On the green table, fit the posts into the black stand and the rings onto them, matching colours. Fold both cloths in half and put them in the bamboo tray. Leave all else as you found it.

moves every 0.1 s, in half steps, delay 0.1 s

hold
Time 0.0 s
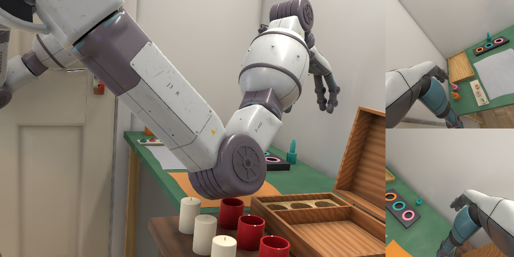C512 R583541551500600500585500553119t521486652i530630654m506630655e524560457 L458546641500600500415500447119t521514652i530370654m506370654e345558607

hold
Ri501500500m501500500
Ri503500500m502500500
Rm503500500
Ri503501500
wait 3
Ri500497501
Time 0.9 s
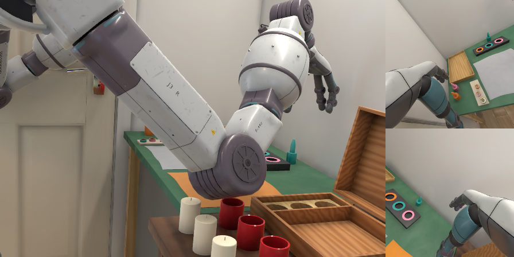C512 R583541551500600500585500553119t521486652i534630654m509630655e524560457 L458546641500600500415500447119t521514652i530370654m506370654e345558607

R500498500t500503501i500494501m500496500 L500498500t500497501i500503501m500504500
R500496500t500507501i500491501m500493500 L500496500t500493501i500507501m500507500
Rt500510501i500490500m500490500 Lt500490501i500510501m500510500
Rt500511501i500490500m500489500 Lt500489500i500510500m500511500
Rt500510500i500490500m500489500 Lt500490500i500510500m500511500
Rt500511500i500489500m500489500 Lt500489500i500510500m500511500
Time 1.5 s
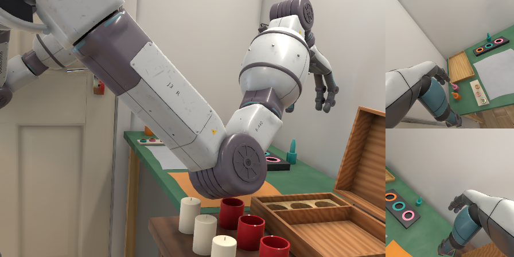C512 R583541551500600500585500553099t521498653i534615655m509618654e524560457 L458545641500600500415500447099t522502653i530383655m506382654e345558607

Rt500511500i500489500m500489500 Lt500489500i500511500m500511500
Rt500511500i500489500m500489500 Lt500489500i500510500m500511500
R500502500t500511500i500489500m500489500 L500502500t500489500i500511500m500511500
R500504500t500510500i500489500m500489500e495496495 L500504500t500498500i500501500m500501500e497496492
R500504500t500509500i500494500m500489500e490488490 Lt500488499i500507499m500504499e496492487
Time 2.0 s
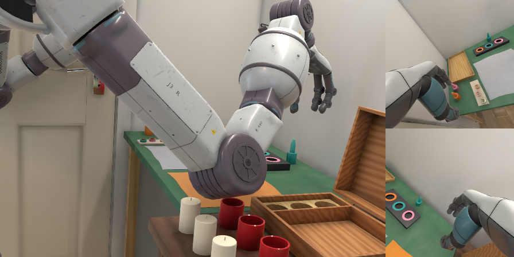C512 R583541551500600500585500553065t521514653i534598655m509601655e524560457 L458546641500600500415500447066t522486653i530399655m506399654e345558607

R500502500t500509500i500495500m500495500e483480487 Lt500501500i500502500m500502500e494486481
R498508498t500502500i500496500m500495500e479478484 L500504498t500497500i500504500m500505500e491482475
Rt500503500e476470482 Lt500494500i500505500e489476474
Rt500501500m500499500e474466480 Lt501480497i500512498m500505499e491474471
Rt501511498i499494499m500495499e472462481 Lt499500500i501500500m500501500e492474469
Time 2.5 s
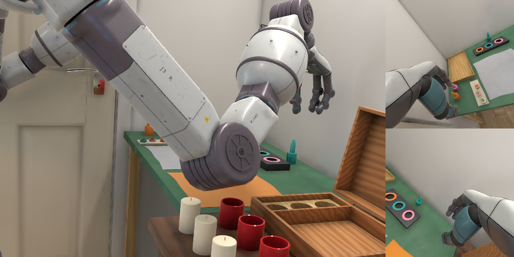C512 R583541551500600500585500553048t522523654i534590655m509591655e520555454 L458546641500600500415500447055t522479653i530405655m506402654e343554602

Rt500502500i500500499m500499500e474462480 Lt500506500i500496500e493474471
R500502498t500501500i500501500e477464484 L500500500i500493501m500498501e493476475
R500500498e479468488 Le496480478
R500498500e482474491 L500498500e497484484
R500498500e489480494 L500498500e498488488
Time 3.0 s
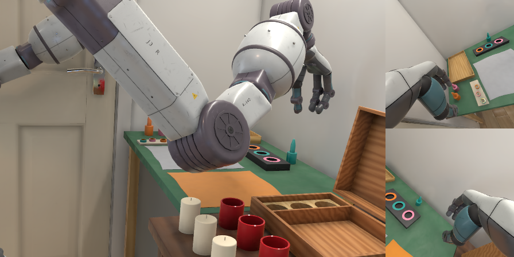C512 R583541551500600500585500553043t522526653i534590655m509590654e514545449 L458546641500600500415500447057t522481653i530403655m506403655e341547595

Re493490497
hold
hold
R500494502
hold
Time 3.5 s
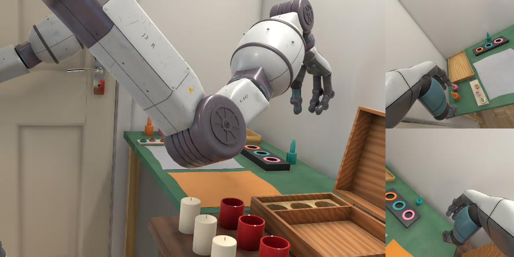C512 R583541551500600500585500553044t522526653i534590655m509590654e512542448 L458546640500600500415500447057t522481653i530403655m506403655e341546593

hold
L498502490
L494510477502498498500
L487524452503496495500
L480534424505496493500
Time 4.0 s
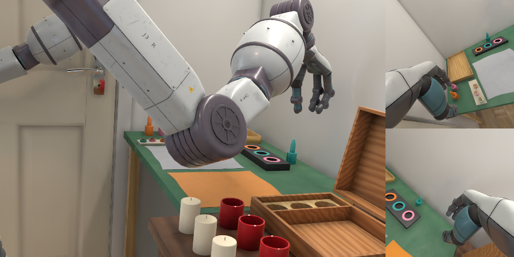C512 R583541551500600500585500553044t522526653i534590655m509590654e512542449 L457547637501600501416501446057t522481653i530403655m506403655e340547592

L477542407506496491500
L476546403506494491500
L476548403507494493500
L476546405507494493500
L482538422505494493500
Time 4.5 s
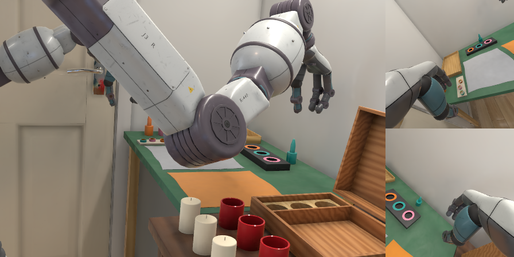C512 R583541551500600501585500553044t522526653i534590655m509590654e512542449 L450561611509599507420512442058t522481653i530403655m506403655e324556561

L488528445503496495500
L493516471
hold
L500502498
hold
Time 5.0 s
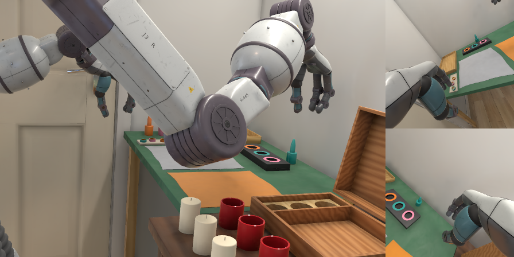C512 R583541551500600500585500553044t522526653i534590655m509590654e512542449 L448565603511599509421515440058t522481653i530403655m506403655e319557550

hold
B501501505
B503505519
B506510538
B508515553
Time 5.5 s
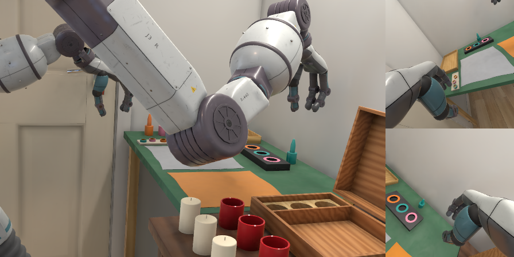C512 R579541562500600501582500557044t522526653i534590655m509590654e513542457 L441564607511599510424514436058t522481653i530403655m506403655e316557548

B510517562
B510518564
B509516559
L502498498 B508513547
B505508530
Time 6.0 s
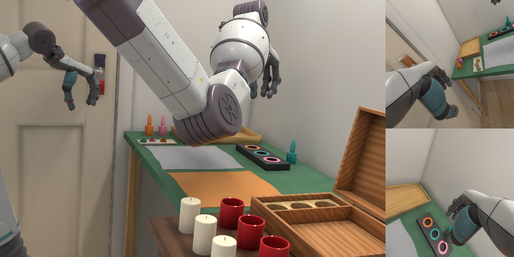C512 R555541610500600500568500573044t522526653i534590655m509590654e514542492 L410565623509599511440514422058t522481653i530403655m506403655e301557538

B502503512
hold
hold
hold
hold
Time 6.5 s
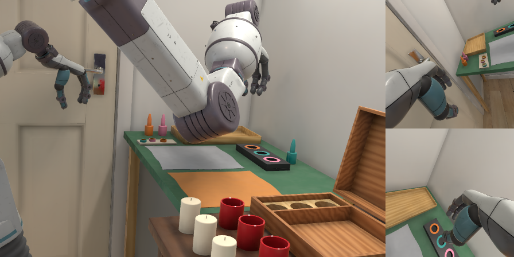C512 R552541613500600500566500575044t522526653i534590655m509590654e513542495 L408564624508599512441514420058t522481653i530403655m506403655e300557537

hold
hold
hold
R498500500
R485504509500498500500
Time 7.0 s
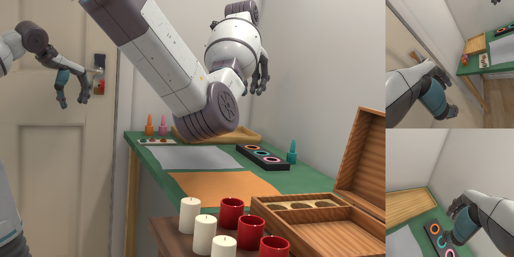C512 R552541613500600500566500575044t522526653i534590655m509590654e513542495 L408565624508599512441514420058t522481653i530403655m506403655e300557537

R467510520500494500500
R444516537500488500500
R424522551500484500500
R411524557500482500500e473506529
R409526557500482500500e496492523
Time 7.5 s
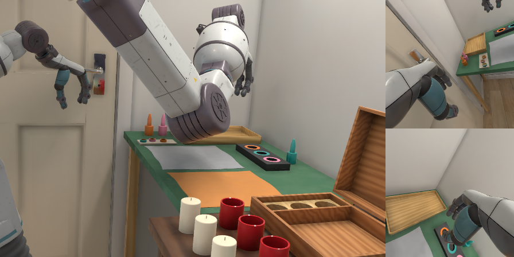C512 R539545622500600500559500581044t522526653i534590655m509590654e509544499 L408565624508599512441514420058t522481653i530403655m506403655e300557537

R409524557500482500500e502486522
R411526557502482500500e508480523
R407526560502482502500e515472526
R409528557500482502500e512474530
R409526557500480502500e487486539
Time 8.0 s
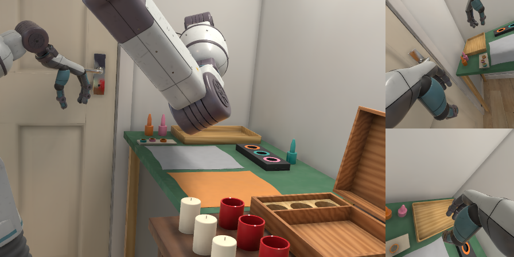C512 R514552638500600500545500589044t522526653i534590655m509590654e510539506 L408564624508599512441514420058t522481653i530403655m506403655e300557537

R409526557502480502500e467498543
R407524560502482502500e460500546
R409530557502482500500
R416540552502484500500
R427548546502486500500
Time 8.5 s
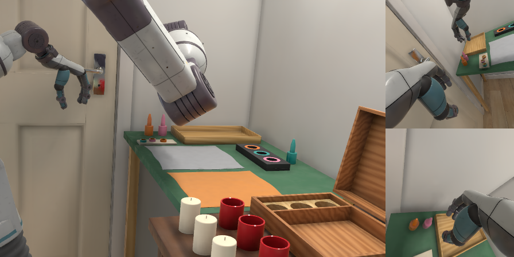C512 R490559654501600500528500596044t522526653i534590655m509590654e502537519 L408565624508599512441514420058t522481653i530403655m506403655e300557537

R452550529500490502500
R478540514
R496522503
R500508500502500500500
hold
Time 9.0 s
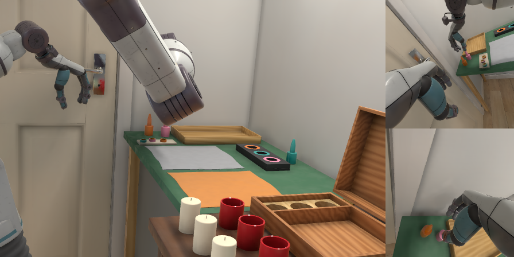C512 R482569660500600500523500597044t522526653i534590655m509590654e495539523 L408564624508599512441514420058t522481653i530403655m506403655e300557537

hold
hold
R508500490500502500500
R516500479500504500500
R530500462500508500500
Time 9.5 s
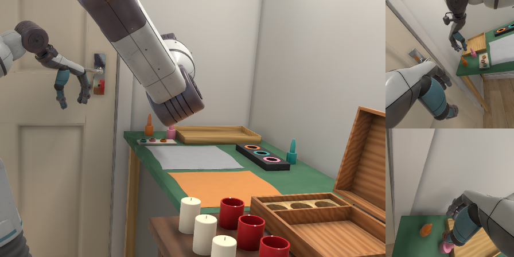C512 R483569658500600500524500597044t522526653i534590655m509590654e496540521 L408565624508599512441514420058t522481653i530403655m506403655e300557537

R536500453500510500500
R533500457500510500500
R521502472500508500500
R510510488
R504522497e505502493
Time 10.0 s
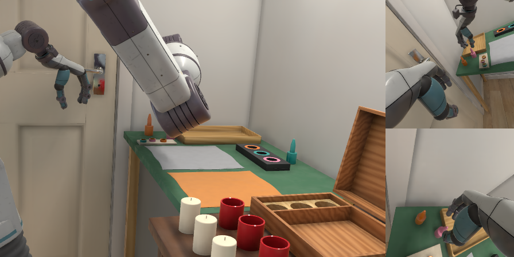C512 R489569649500600501531499595044t522526653i534590655m509590654e499543513 L408564624508599512441514420058t522481653i530403655m506403655e300557537

R500540500e499504492
R500554500e492512489
R500562498e488514488
R500562498t500501500i500498500m500498500
R500542500t500505500i500495500m500495500
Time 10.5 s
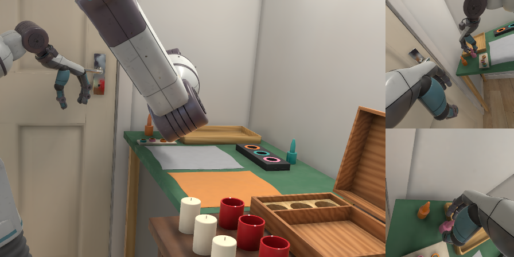C512 R490582649500600500531500595044t522526653i534590655m509590654e498545511 L408565624508599512441514420058t522481653i530403655m506403655e300557537

R498530500t500508500i500492500m500492500
R497530496t500504500i500495500m501496501
Rt500499500i500495500
Ri500496500
Rm500498502
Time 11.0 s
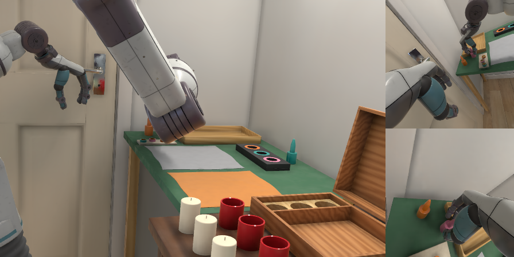C512 R490584650502600503531497595033t522530653i534582655m509586652e496546510 L408565624508599512441514420058t522481653i530403655m506403655e300557537

hold
hold
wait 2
Rt500505499i500498499m501502501
R497524492t501516497i499493498m500497500
R497510492t502527492i498487496m500491498
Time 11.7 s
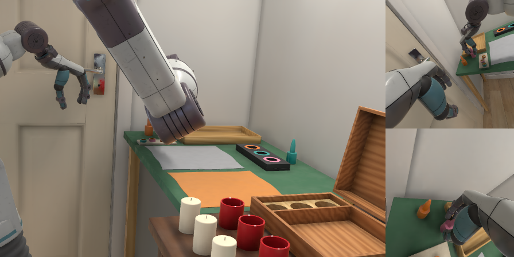C512 R490584650502600503531496595031t522531653i533578654m509586652e496547510 L408565624508599512441514420058t522481653i530403655m506403655e300557537

R497488494t503531490i498485495m500487498
R502452498t504526491i498484495
R506414497t504523492i498483494m500491498
R518402487500504500500t502512497i498490497
R535414471500510500500i498489497m500488496e533480494
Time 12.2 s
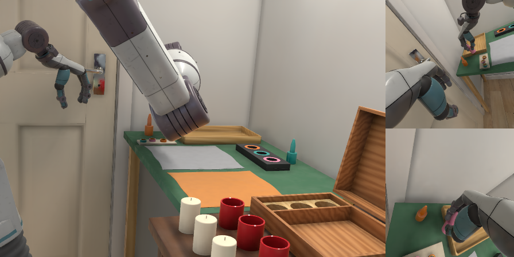C512 R491570648501600502532498595014t521544650i534574653m509584654e500544511 L408564625508599512441515420058t522481653i530403655m506403655e300557538

R557442455502514500500i498490497e539492470
R575468444502518498500t502511497i499493498m500493498e538502452
R582490436502520498500t502507498i499496499m500496498e532510441
R582498436504520497500t502502499i499499499m500498499e529510436
R584502436504520497500t501499500i499500499m500499499e527508434
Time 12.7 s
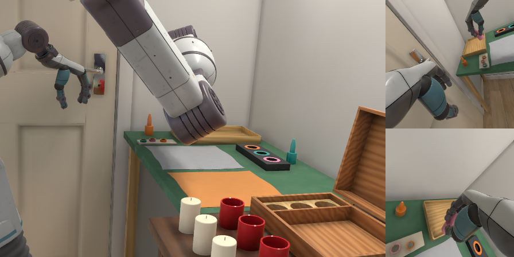C512 R510561633503600504547494588016t521542651i534573654m509584654e509544498 L408564624509599512441515420058t522481653i530403655m506403655e300557537

R581502434504522497500t501497501i500501500e525508436
R583502434503522495500t500499501e523506437
R581506434501520496500t501504499i500501500m500497499e521504439
R582502436502520498500t501507498m500496499e522500441
R584504436504522497500t500496501i500506501m500498501
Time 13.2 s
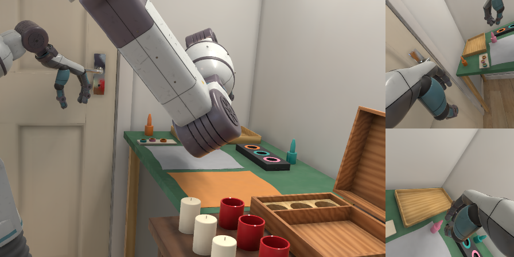C512 R530561617507600507561490578015t522542651i533574653m509581653e514546484 L408564624509599512441515420058t522481653i530403655m506403655e300557537

R582504436503522495500
R582502436503520495500m500500502
R584502436503520495500
R582504436504520497500e516494444
R580510439504520497500e515492446
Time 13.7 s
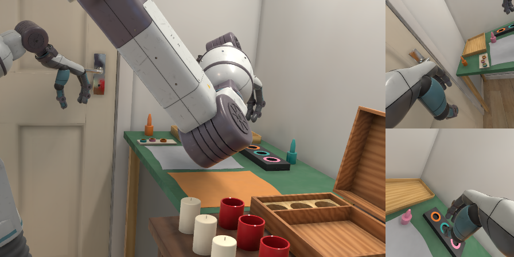C512 R552561600511599509575486565022t522537653i533580655m509580655e518546468 L408564624509599512441515420058t522481653i530403655m506403655e300557537

R579520441503520495500e509496450
R564546450501518496500
R546564463502512498500
R525562479502506498500
R511544492
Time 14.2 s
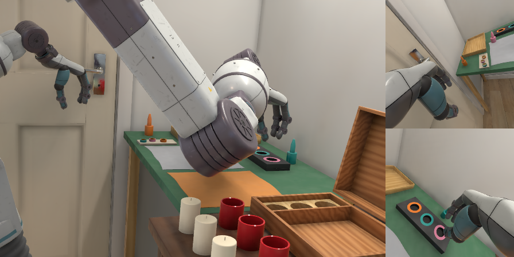C512 R569571587515598510583483553022t522537653i533580655m509580655e518546456 L408564624508599512441514420058t522481653i530403655m506403655e300557537

R502524500
hold
hold
hold
hold
R498488500t500497500i500502500m500502500
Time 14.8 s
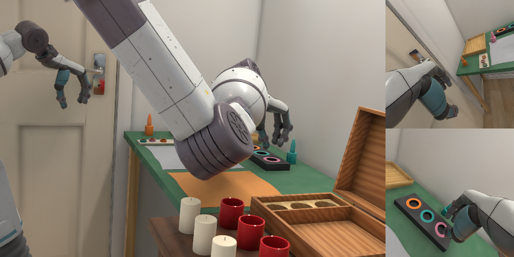C512 R569576586515598510583482552022t522537653i533580655m509580655e516548454 L408564624508599512441514420058t522481653i530403655m506403655e300557537

R496470503t500494500i500505500m500506500
R486446515498502502500t500491500i500509500m500509500
R472436527497502505500t500491500i500509500m500509500e514486542
R454446547495500505500
R440466562495500505500
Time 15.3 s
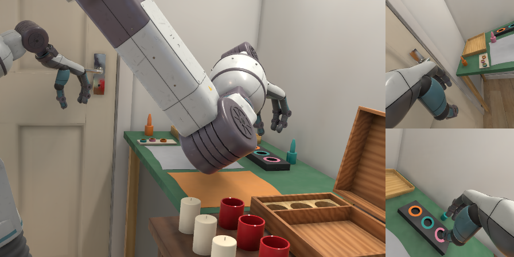C512 R565564590514599509584484552041t521528653i533589655m509589655e518546459 L408564624508599512441515420058t522481653i530403655m506403655e300557537

R431488570493500507500
R430494572493500507500
R430498572495500507500e477502584
R429502570496500509500e474498580
R429502570496502509500e470496581
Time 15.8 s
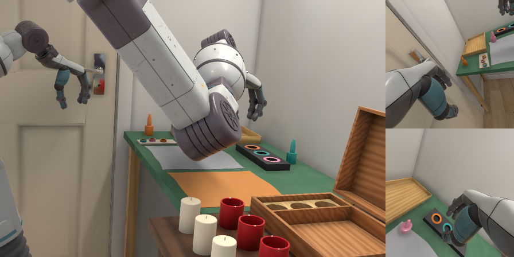C512 R547561609507600504585492552044t521526653i533590655m509591655e514547480 L408565624508599512441514420058t522481653i530403655m506403655e300557537

R431502570495502507500
R434520563495500507500
R445532555497500505500
R464536535496500503500
R484532515
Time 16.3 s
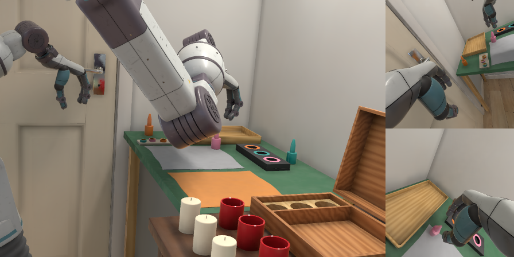C512 R530566625501600500586500552044t521526653i533590655m509591655e505546500 L408565624508599512441514420058t522481653i530403655m506403655e300557537

R498518502
R500508498502500502500
hold
hold
R500510500
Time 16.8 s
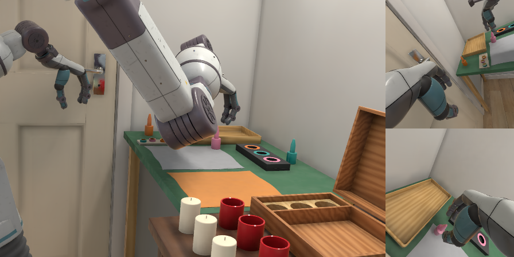C512 R529569626500600500586500552044t521526653i533590655m509591655e503547501 L408564624508599512441514420058t522481653i530403655m506403655e300557537

R500522500
R500540500
R500552500500498500500e496508489
R500560500e496510487
R500558500t500502500i500498500m500498500e492512487
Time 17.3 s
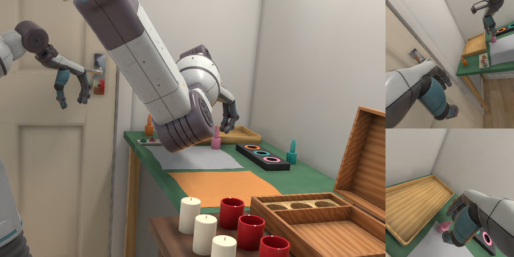C512 R529579626500600499585500552044t521526653i533590655m509591655e502549499 L408565624508599512441514420058t522481653i530403655m506403655e300557537

R498546500t500505500i500495500m500495500e490510492
R500528500t500509500i500492500m500491500
R500512500t500509500i500495500m500495500
Rt500503500i500495500m500495500
Rt500502500i500496500m500497500
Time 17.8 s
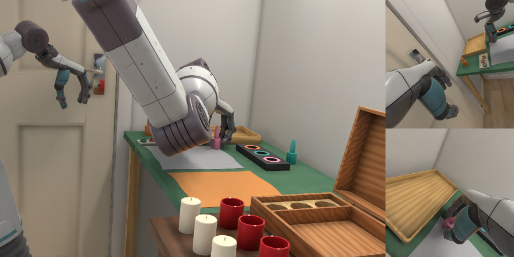C512 R529587626500600500585500552029t522535653i533583655m509583655e500551498 L408564624508599512441514420058t522481653i530403655m506403655e300557537

Rt500503499i500498499m500497499
Rt501516496i499493498m500492497
Rt503528491i498488496m499488494
Rt503527491i498487496m499487495
Ri498486496m499486495
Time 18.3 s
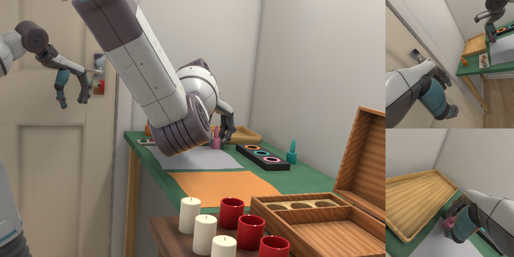C512 R529587627500600500585500552023t522538652i533581654m508580654e500551498 L408565624508599512441514420058t522481653i530403655m506403655e300557537

Rt502524492m500487495
Rt502523493i499487497
R500496500t501520494i499489497m500489496
R500484500t501518495i499490498m499491497
R502466500t501515496i499492498m499492497
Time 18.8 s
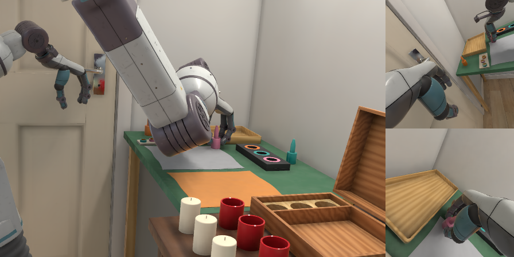C512 R529586626500600500585500552023t522537652i534580654m509580654e500551498 L408565624508599512441514420058t522481653i530403655m506403655e300557537

R502438500t501513496i499493498m500493497
R504414497t501511497i499494498m500494498
R516404485502500498500t500509497i499495498m500495498e531478502
R531414468501500496500
R554442449503500495500t501512497i499494499m500494498
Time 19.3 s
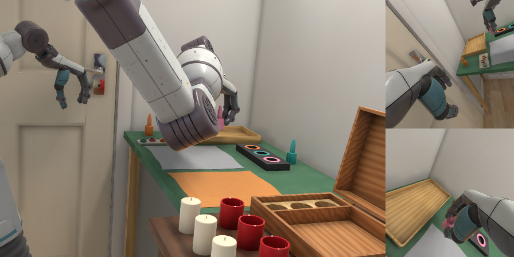C512 R533565623502600501585498552024t521536652i534580654m509580654e506547497 L408565624508599512441514420058t522481653i530403655m506403655e300557537

R567468435503500495500t501517496i499492498m500492497
R574490425503500493500t502520495i499491498m500491497
R576494425505500493500t502519495e538498418
R574502425505500493500t501517495e537496414
R574500427505500493500t501515496e531494415
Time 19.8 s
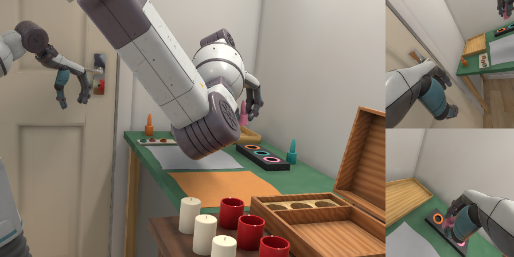C512 R550561606507600505585491552023t522537653i534580654m509580654e513547482 L408565624508599512441514420058t522481653i530403655m506403655e300557537

R572508426505500493500t501513497i498492498m499492497e523496414
R573516430504500491500t501511497i499493498m500493497e519494415
R558546441503500493500t501510498i499494499m500494498
R543562458503500495500i499495499
R522562476t501510498m500495499
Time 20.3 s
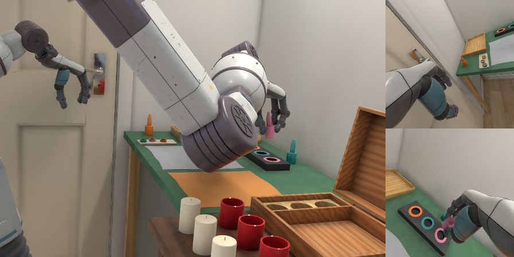C512 R567567589514599508584484552024t522536653i534580655m509580654e519545460 L408564624508599512441514420058t522481653i530403655m506403655e300557537

R508542490t500509498i499496499
R502522498t500507498m500496499
Rt500506499i500497499m500497499
Rt500505499i500498499
Rt500504499m500498499
